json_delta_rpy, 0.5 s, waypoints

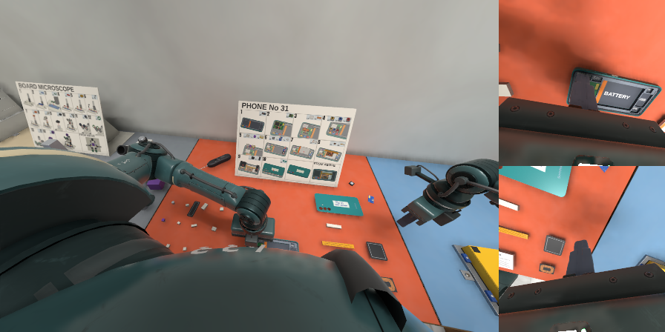R 499 -255 93, 1 0 -100, 80 -60 1, 0. L 270 117 20, 1 0 -100, 35 -94 1, 0. Base. Head 28 47. Camera 100 38 557, 60 32 -73, 47 -88 0

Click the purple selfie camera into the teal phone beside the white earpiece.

{"right": {"position": {"x": 0.2, "y": -0.3, "z": 1.1}, "rotation": {"roll": 0.8, "pitch": 0.4, "yaw": -0.2}}, "left": {"position": {"x": 0.8, "y": 2.7, "z": 12.0}, "rotation": {"roll": -0.1, "pitch": 0.7, "yaw": -0.2}}, "base": {"forward": 0.0, "left": -0.1, "turn_left": 0.0}}
